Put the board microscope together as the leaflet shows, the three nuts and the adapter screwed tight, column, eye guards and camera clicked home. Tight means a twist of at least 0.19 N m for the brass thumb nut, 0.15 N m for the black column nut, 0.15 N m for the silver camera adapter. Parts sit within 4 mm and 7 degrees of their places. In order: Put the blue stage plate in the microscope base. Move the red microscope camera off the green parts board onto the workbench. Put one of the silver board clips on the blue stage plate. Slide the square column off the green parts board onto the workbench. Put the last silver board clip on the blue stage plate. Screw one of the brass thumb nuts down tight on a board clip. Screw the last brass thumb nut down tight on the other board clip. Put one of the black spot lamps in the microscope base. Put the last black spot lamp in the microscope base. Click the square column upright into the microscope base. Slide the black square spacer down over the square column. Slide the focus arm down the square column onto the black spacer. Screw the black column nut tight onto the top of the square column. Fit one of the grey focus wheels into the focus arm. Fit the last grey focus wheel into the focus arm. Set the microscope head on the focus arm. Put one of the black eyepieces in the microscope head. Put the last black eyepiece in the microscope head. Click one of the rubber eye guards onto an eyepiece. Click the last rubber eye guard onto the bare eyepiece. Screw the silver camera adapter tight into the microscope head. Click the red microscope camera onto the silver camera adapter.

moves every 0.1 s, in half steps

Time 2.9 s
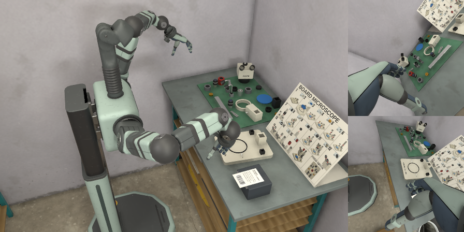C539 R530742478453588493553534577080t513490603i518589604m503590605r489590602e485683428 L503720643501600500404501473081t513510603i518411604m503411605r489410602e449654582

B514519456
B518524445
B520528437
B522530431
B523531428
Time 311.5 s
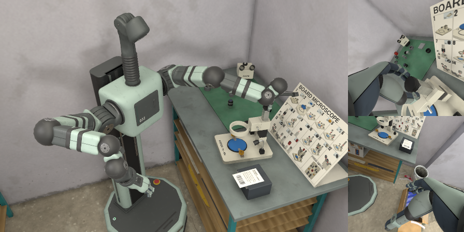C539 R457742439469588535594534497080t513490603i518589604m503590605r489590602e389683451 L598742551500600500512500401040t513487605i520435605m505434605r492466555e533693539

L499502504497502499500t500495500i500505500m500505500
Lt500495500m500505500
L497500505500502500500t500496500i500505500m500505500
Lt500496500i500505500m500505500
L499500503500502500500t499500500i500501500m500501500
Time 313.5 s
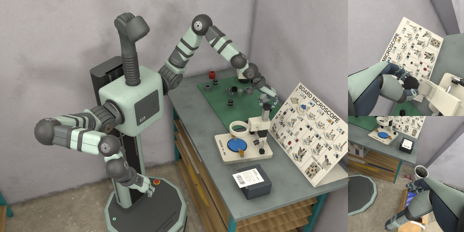C539 R457742439469588536594534497080t513490603i518589604m503590605r489590602e389683451 L598742551499600500401499517027t514481604i519441605m504442605r492465547e523659592

L499498503500514500500
L499498503
hold
L499498503500498500500t499482495i499510498m501509497r500499500
L499498503500496500500t500493498i500504499m500503499
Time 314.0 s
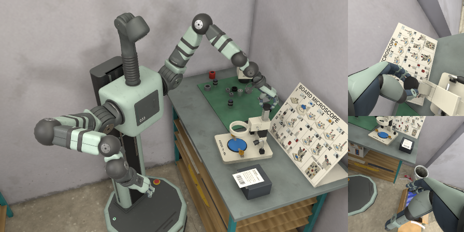C539 R457742439469588536594535497080t513490603i518589604m503590605r489590602e389683451 L598742551499600500403499523027t514481604i520441605m504442605r492465547e524659593

L499498503500492500500t500501500i500499500m499500500r500501500
L499498503500478500500m499499500r500501500
L499498503500460500500m500499500
L499500503502430499500t501500500i500499500
L498500501502402499500t500502500i500497500m500497500
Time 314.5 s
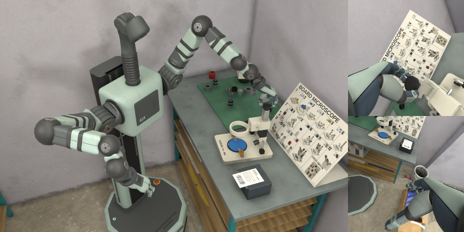C539 R457742440469588535594534497080t513490603i518589604m503590605r489590602e389683451 L598742552499600500400499490031t513483604i520439605m504440605r492465547e523658583

L497500499501390497500t500505500i500494500m500495500r500500502
L500500500501388497500t500505500m501495500r500501505
L499500503502386499500t499503500i500498500
L497500505503388501500r500501505
L499502504500402500500t499499500r500500504
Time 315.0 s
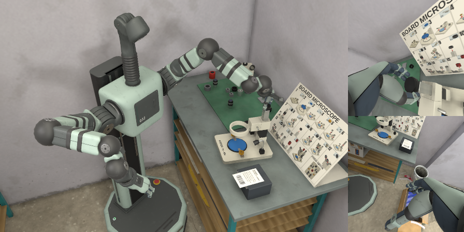C539 R457742439469588535594534497080t513490603i518589604m503590605r489590602e389683451 L598742552499600501459500409041t513488604i520434605m505435605r492466552e529672554

L499502503500420500500
L498502501500428500500e520608431
L499502498500432500500
L496498501500434500500e526574483
L495498504501456502500
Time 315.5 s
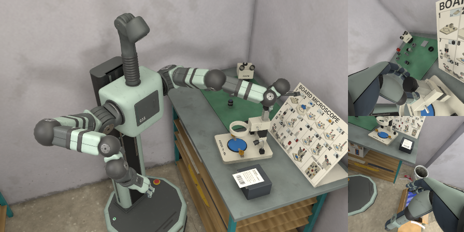C539 R457743439469588536594534497080t513490603i518589604m503590605r489590602e389683451 L598742551500600500527500404040t512487605i520434605m505435605r492466555e535697539

L496498508501482502500
hold
hold
L499498503497502499500t500499500i500501500m500501500
L498498501497502497500t500495500i500504500m500504500e497486505
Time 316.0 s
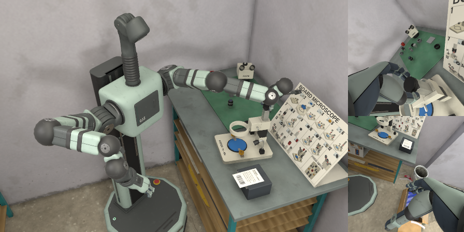C539 R457742439469588536594534497080t513490603i518589604m503590605r489590602e389683451 L598742551500600500534500406040t512487605i520434605m505435605r492466555e536698539

L499498503497502499500i500505500m500505500
Lt500495500m500505500
L499500504500502500500t500496500i500504500m500505500
Lt500499500i500504500m500502500
L499500503500502500500t500501500i500504500m500499500
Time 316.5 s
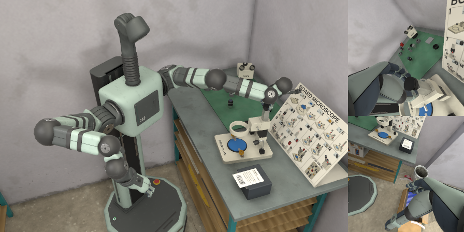C539 R457742439469588536594534497080t513490603i518589604m503590605r489590602e389683451 L598742551500600499533499406030t512482605i520439605m505440605r492466555e535696539

L499500503498506501500t501492498i500503499m500504498
L499500503498524501500t502483496i499506499m500508498r500500498
L499500503499546498500t501483496m500509498
L499500504499570498500i499507499r500500498e469418529
L498500507500588500500t501484496i499508498m500509497r500500498
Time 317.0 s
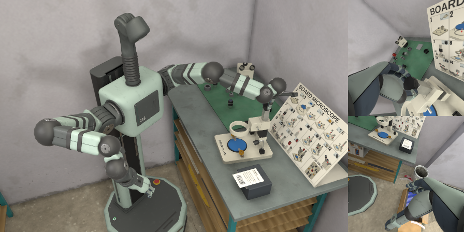C539 R457743439469588536594534497080t513490603i518589604m503590605r489590602e389683451 L598742551500600499500499400027t513481604i520440605m505441605r492466553e531685542

L500498506500600500500t501485496i499507498r500500498
L501498504500606500500t500483495r500500498
L501500502500608500500t499480494i499508498m500508497r500500498
L501500502497608499500t500478494i499509498m500509497r500500498
L501498504498606501500t500478493m501510496r500500498
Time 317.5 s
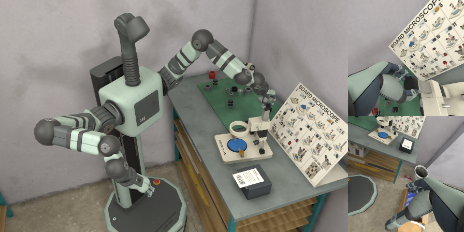C539 R457742439469588536594534497080t513490603i518589604m503590605r489590602e389683451 L598742551499600500423499436027t514480604i520440605m504441605r492466550e522662566

L501498504498606501500i499510497m501511496r500499498
L501498504498592501500r500499498
L501498502498574501500t500480494i499509498m500510497
L501498502500544500500t499485496i499507499m500508498r500499499
L499498503499516498500
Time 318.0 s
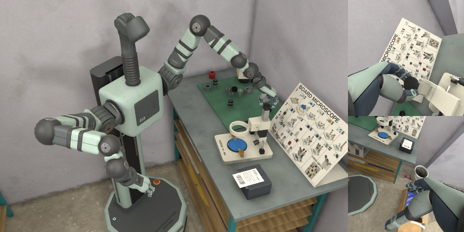C539 R457742439469588535594534497080t513490603i518589604m503590605r489590602e389683451 L598742551499600500401499514027t513480604i520441605m505441605r492465548e521657586

hold
hold
L501498502500496500500t500487497i499506499m500507498
L501498502501492502500t500494499i500502499m500503499
L499500503500478500500t501500500i500499500m500499500
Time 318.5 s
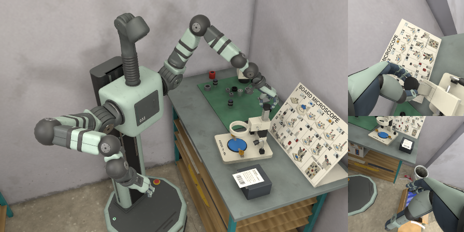C539 R457742439469588535594534497080t513490603i518589604m503590605r489590602e389683451 L598742551499600500401499514028t512481604i520441605m505441605r492464547e521657586

L499500503500462500500t501500500
L499500503500436500500t501500500i500499500m500499500
L499500503502414499500t501500500i500499500m500499500
L500500500502404499500t501502500i500497500m500497500
L500500500502400499500t501505500i500495500m500495500r500501502
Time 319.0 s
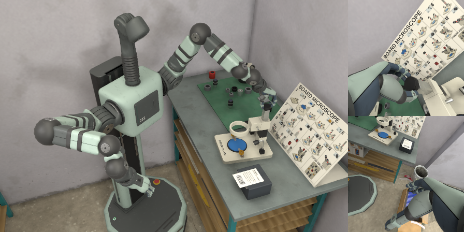C539 R457742439469588535594534497080t513490603i518589604m503590605r489590602e389683451 L598742552499600500412499453033t512484605i521438605m505438605r492464547e521660568

L499500503502400499500t501505500r500501504
L499500504502400499500t500503500i499498500r500501504
L499500504500402500500r500501505
L497502503500402500500r500501504
L498502501500406500500e537618425
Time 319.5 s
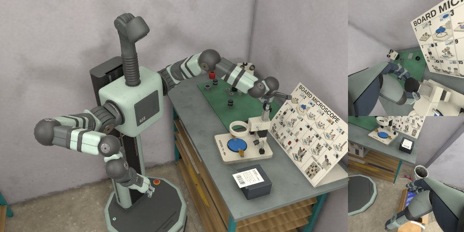C539 R457742439469588535594534497080t513490603i518589604m503590605r489590602e389683451 L598742552500600500487500401041t513488605i520434605m505434605r492466554e530681545

L499502496498412501500t500499500r500500502
L496498501500422500500e539580490
L497500503501436502500e536544514
L496498508501460502500
L496498508500484500500
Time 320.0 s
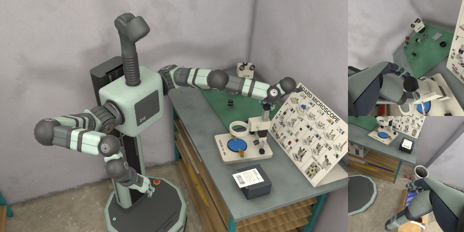C539 R457742439469588535594534497080t513490603i518589604m503590605r489590602e389683451 L598742551500600500549500413040t513487605i520434605m505434605r492466555e538698541

hold
L498498501498500501500
hold
hold
hold
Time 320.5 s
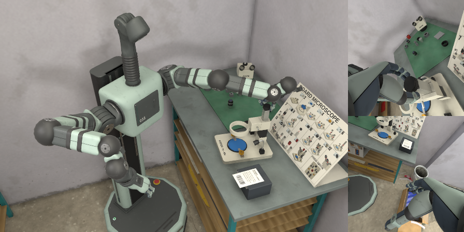C539 R457742439469588536594534497080t513490603i518589604m503590605r489590602e389683451 L598742551500600500550500414040t513487605i520434605m505434605r492466555e538698541

Le506516500
L499500503t500498500i500502500m500502500
Lt500495500i500505500m500505500
L499500503499502498500t500495500m500505500
L499500503t500495500i500505500m500506500
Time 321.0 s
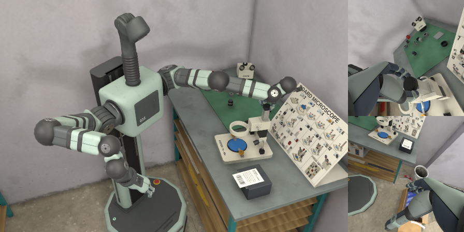C539 R457742439469588536594534497080t513490603i518589604m503590605r489590602e389683451 L598742551501600499550499413032t513483605i520438605m505438606r492466555e539699541

L499500503500502500500t500495500i500499500m500503500
Lt500495500i500499500m500500499
L499500503500502500500t500496499i500503500m500503499
L499500503500504500500t501488497i499508499m500508498r500500498
L499500503500506500500t501480494i499512498m500513496
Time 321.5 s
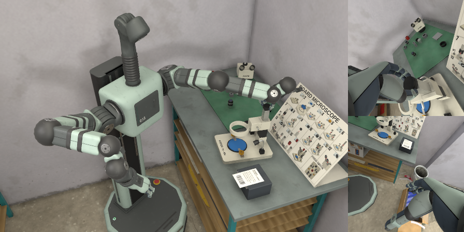C539 R457742439469588536594534497080t513490603i518589604m503590605r489590602e389683451 L598742551500600500548500412029t513480605i520438606m505439606r492466555e538699541

L499500503498524501500t501479493i499512497m500513495r500500497
L499500503498548501500t501478493i499513497m500514496
L499500504497568499500r500500498
L499500504500582500500t502478493r500500498
L500500506502592499500i498511497r500500498
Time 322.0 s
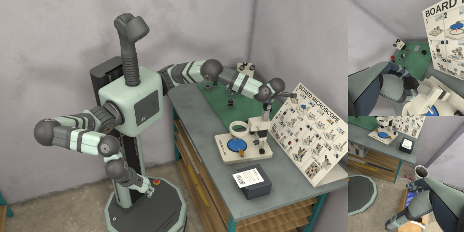C539 R457743439469588536594534497080t513490603i518589604m503590605r489590602e389683451 L598742551499600499493499400027t513480605i521441605m506441606r492466551e531686542

L500498506500602500500
L501498504498608501500m499511496r500500498
L501498502497610499500
L501498502497610499500e477440598
L501498502497610499500r500499498
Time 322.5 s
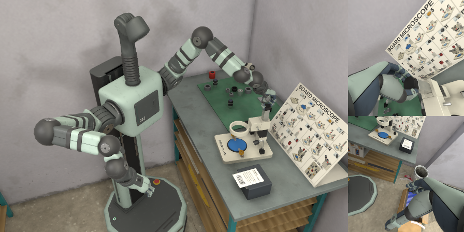C539 R457742439469588536594534497080t513490603i518589604m503590605r489590602e389683451 L598742551498600500411499454027t514480605i520441605m504441606r492466549e522662566

L501498502498612501500
L501498502498612501500t499480494i499509498m501509496
L501498502498612501500r500499499
L501498502498612501500
L500498500497612499500m500510497
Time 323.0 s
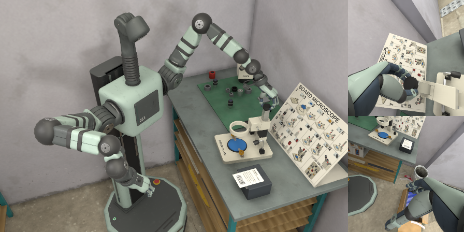C539 R457742439469588536594534497080t513490603i518589604m503590605r489590602e389683451 L598743551498600501411498545027t513480605i520440605m505441605r492464547e524659595

L500498500499612498500
L500498500500612500500t501477492i499511497m500511496
L500498500500612500500
L500498500498614501500
L498496501498614501500t500477493i498510498
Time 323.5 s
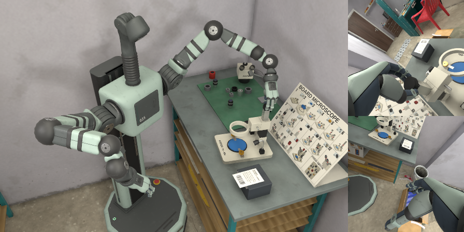C539 R457742439469588535594534497080t513490603i518589604m503590605r489590602e389683451 L598743551500600500506500600027t514481604i521441605m505442605r492464547e538672603

L498496501500612500500
L498498501502612499500
L498498501500604500500e558584450
L498498501501586502500
L498498501501558502500
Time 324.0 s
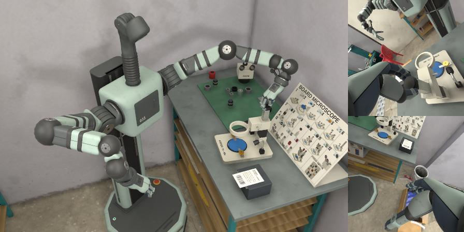C539 R457742439469588535594534497080t513490603i518589604m503590605r489590602e389683451 L599743551501600500583499556027t514479604i520440606m505440605r492464547e553692593

L496498501501528502500
L496498501t499479493i498513497
hold
hold
L496498501502496499500t499488497i499507498m500507498
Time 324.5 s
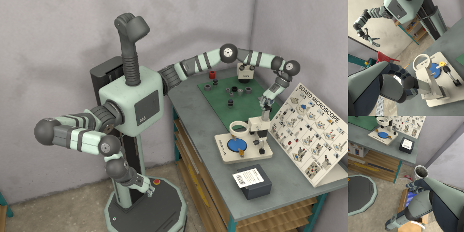C539 R457742439469588535594534497080t513490603i518589604m503590605r489590602e389683451 L598743551501600500586500550027t514479604i520439606m505440605r492464547e554695591

L498498501502490499500t500499500i500501500m500501500
L498498501499478498500t501500500i500499500m500499500
L496498501496462495500t501500500
L496498501493438492500t500500499i500499500m500499500
L494498500493414490500t500501500
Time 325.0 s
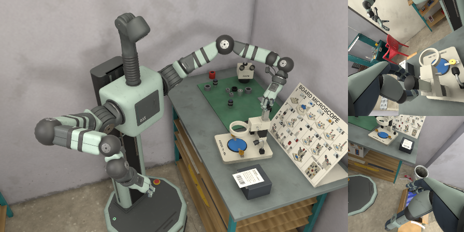C539 R457742439469588536594535497080t513490603i518589604m503590605r489590602e389683451 L599743551504600498567498574031t513482605i520437606m505438606r492464547e550687597

L492496501492402488500t501504500i500496500m500496500
L494496500496400487500t500507500i500495500m500495500r500501504
L496498499500400485500i500497500m500497500e424424505
L497500499501402485500t499503500r500500505
L497502499503402484500t499500500i500501500r500501505
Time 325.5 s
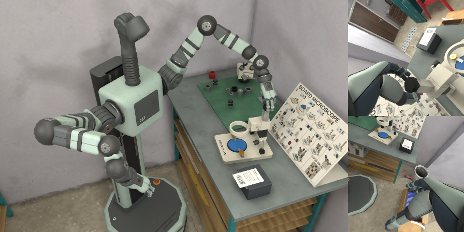C539 R457742439469588536594534497080t513490603i518589604m503590605r489590602e389683451 L598743551516599505481498598042t513488604i520433606m505434606r492465551e530664601

L499500498506402486500
L499498496509402489500r500501503
L501500496508402491500
L503500495504402494500
L503500497501400497500
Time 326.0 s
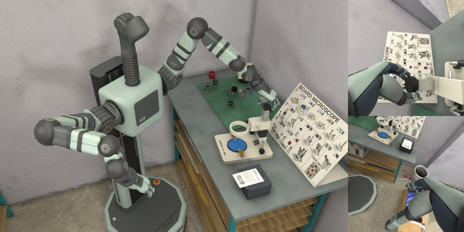C539 R457742439469588535594534497080t513490603i518589604m503590605r489590602e389683451 L598743551510596525410499543041t512488604i520434606m505434606r492466555e518656577

L502500499500400500500
L503500501500400500500
L503500503500400500500
L503500503500402500500
L504500505502402499500
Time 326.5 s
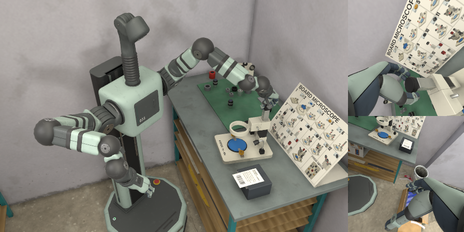C539 R457742439469588535594534497080t513490603i518589604m503590605r489590602e389683451 L598742551486596523412499452041t512488604i520434606m505434606r492466555e522668553

L502502506502404499500
L501502504500418500500
L499500503500438500500
L497500503500466500500
hold
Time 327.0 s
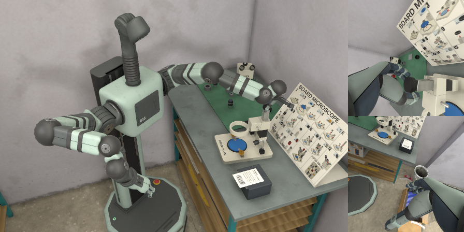C539 R457742439469588536594535497080t513490603i518589604m503590605r489590602e389683451 L599743551476596510460499408041t512488604i520434606m505434606r492466555e531688540

L497498505
hold
Lt500498500i500503499m500503499
Lt500495500i500506499m500506499
L500500506499502498500
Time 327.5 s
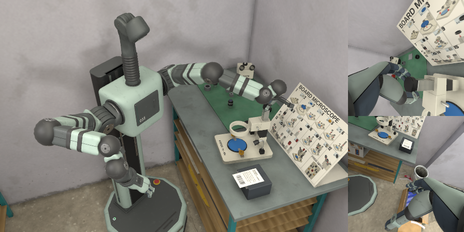C539 R457742439469588536594534497080t513490603i518589604m503590605r489590602e389683451 L599743551475596510460499408035t513485604i520438605m505438605r492466555e531688540

Lt500495500i500505500m500505500
Lt500496500i499504500m500499500
L497500503500502500500t500501500i499501500
Lt500492499i499503500m500504499r500500499
L497500503500502500500t501484496i499507498m500508498r500500498
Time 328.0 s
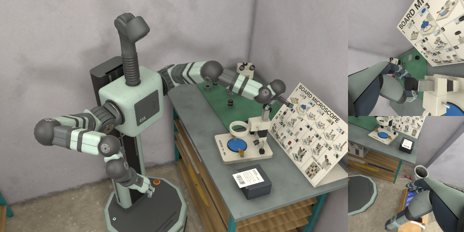C539 R457742439469588536594534497080t513490603i518589604m503590605r489590602e389683451 L599743551476597511458500409030t513482605i520440605m505440605r492466555e531687541

L499498503500506500500t501488498i499506499m500506499r500500497
L499498504498524501500t501487497i499507498m500506498
L497498505498546501500t501486496i499508498m500507498r500500498
L497498505500574500500t501483496i499509498m500508498r500500498
L497498503500596500500r500500498
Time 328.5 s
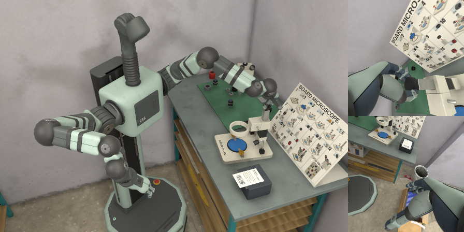C539 R457743439469588536594534497080t513490603i518589604m503590605r489590602e389683451 L599743551482596520424499435028t514482604i520441605m505442605r492466551e526675548

L496498501497606499500t500480495i499510498m500508498r500500498
L494498502497608499500t500478494i499511498m500509497r500500498
L495498504498608501500t500477493i499512497r500500498
L495500504499608503500m499510496r500499498
L496500506498608501500t499478493
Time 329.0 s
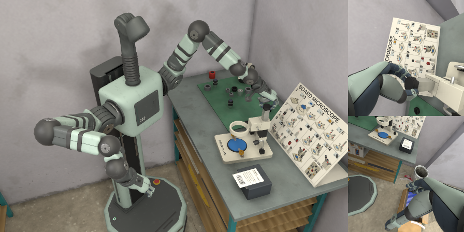C539 R457742439469588536594534497080t513490603i518589604m503590605r489590602e389683451 L598743551504597525402499520027t514481604i520441605m505441605r492466548e519658573

L496500506498608501500
L496498508500608500500
L498498507500608500500r499499499
L498498507498608501500
L499498509499608503500
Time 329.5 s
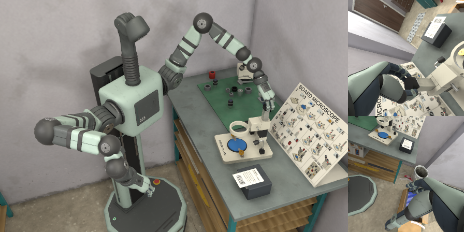C539 R457742439469588535594534497080t513490603i518589604m503590605r489590602e389683451 L598743551524597509465499594027t513481604i520441605m504441605r491464547e525661600

L501498508500608500500
L500498506500608500500
L500498506500608500500
L502498506500604500500
L502498506500588500500
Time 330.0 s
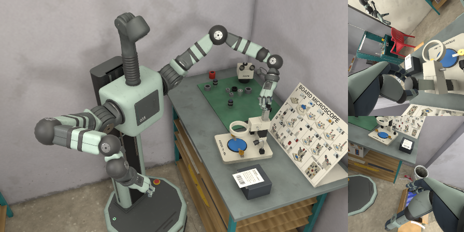C539 R457742439469588535594535497080t513490603i518589604m503590605r489590602e389683451 L598743552520597483567500574027t514480604i520441605m504441605r491464547e543677603

L502498506500568500500
L499498504500538500500t499479494m501511496
hold
L499496503503502501500
hold
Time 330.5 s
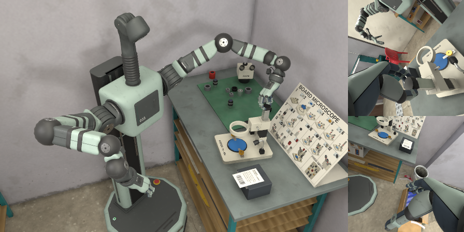C539 R457742439469588535594534497080t513490603i518589604m503590605r489590602e389683451 L598743552515597479583500556027t513480604i521441605m505441605r491464547e549687601

L499498503
Lt499484496i498510498m500509497
L499498503500496500500t500495499i499503499m500503499
L499498503502490499500t500501500i500499500m500499500
L499498503503478501500
L498498501505462503500t500501500
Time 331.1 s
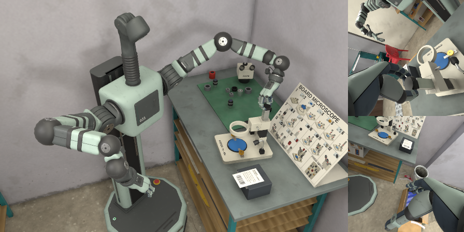C539 R457742439469588535594535497080t513490603i518589604m503590605r489590602e389683451 L598743552516597481578500562031t513482605i521438605m506438606r491464547e548685602

L497498499506438506500i500499500m500500499
L497498499507416508500t500503500i500498500m500498500
L497498499506404511500t500507500i500494500m500494500r500501502
L497498499504402511500t500505500i499495500m500495500r501502505e451450510
L499498498502404512500i499498500m500498500r501502506
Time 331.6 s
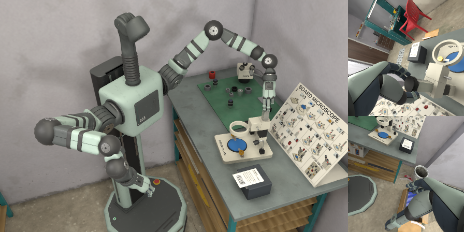C539 R457742439469588535594535497080t513490603i518589604m503590605r489590602e389683451 L598743551515599498513500599041t513487605i521433606m506434605r491465549e536670604

L500498500501406510500
L501498502499404509500i500501500r500500504
L500498500497404509500
L500498500492404509500
L501500502492404507500
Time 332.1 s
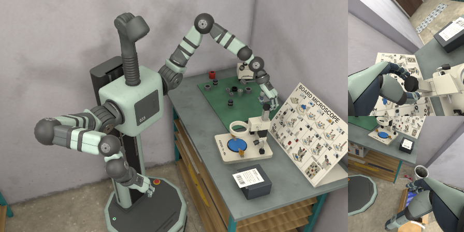C539 R457742439469588535594535497080t513490603i518589604m503590605r489590602e389683451 L598743552503600503430499572041t513488605i520434606m506434605r492466555e526661600

L499500503495404504500
L498500501498404501500
L497498499500404500500
L500498500500404500500
L501500502499404498500
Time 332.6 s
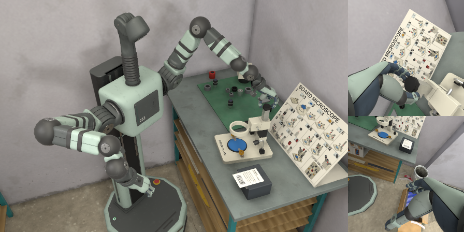C539 R457742439469588535594534497080t513490603i518589604m503590605r489590602e389683451 L598743552499600501400499499041t513488605i520434606m506434605r492466555e521658579

L499500503501402497500
L499500503502402499500
L498500501500404500500
L501500502500404500500
L501500504500406500500
